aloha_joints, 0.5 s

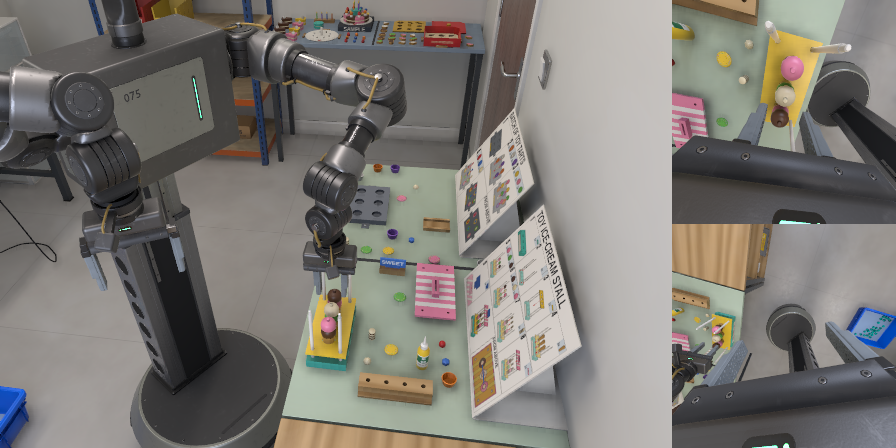R joints 139 36 -126 129 -62 27 -154, 415 -260 436, 0 0 -100, -47 -88 0, 110. L joints 88 13 -114 98 -66 -5 117, 481 109 157, 0 0 -100, -84 -54 0, 46. Torso joints 860. Base. Camera 1069 -507 1019, -53 58 -62, 74 67 -2
[1.540, 0.226, -1.997, 1.713, -1.149, -0.091, 2.047, 0.42, 2.426, 0.622, -2.205, 2.257, -1.086, 0.471, -2.690, 1.00, 0.860, 0.000, 0.000, 0.000]

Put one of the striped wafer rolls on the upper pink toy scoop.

[1.643, 0.460, -1.987, 2.095, -1.209, -0.129, 2.171, 0.42, 2.423, 0.622, -2.205, 2.257, -1.086, 0.468, -2.690, 1.00, 0.861, 0.000, 0.000, 0.000]
